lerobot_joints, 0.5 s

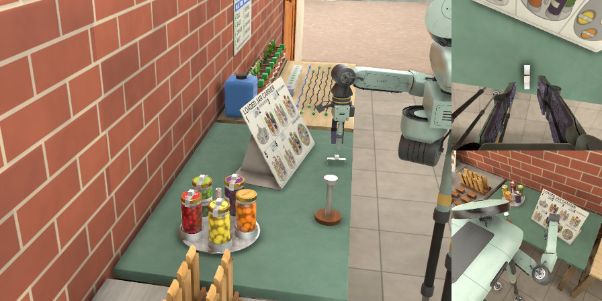R joints 111 100 -71 129 -70 98 12, 473 -246 88, 0 1 -100, 15 -99 -1, 40. Torso joints 617. Base. Camera 470 1600 848, 20 -89 -40, -98 -22 -1
{"j1.pos": 111.1, "j2.pos": 99.8, "j3.pos": -70.8, "j4.pos": 128.6, "j5.pos": -69.8, "j6.pos": 98.3, "j7.pos": 11.9, "grip.pos": 34, "t1.pos": 617.5, "forward.pos": 0.0, "left.pos": 0.0, "turn_left.pos": 0.0}

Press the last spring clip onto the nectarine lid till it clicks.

{"j1.pos": 111.4, "j2.pos": 97.3, "j3.pos": -76.0, "j4.pos": 130.8, "j5.pos": -74.9, "j6.pos": 95.6, "j7.pos": 12.4, "grip.pos": 22, "t1.pos": 617.5, "forward.pos": 0.1, "left.pos": -0.2, "turn_left.pos": 0.0}
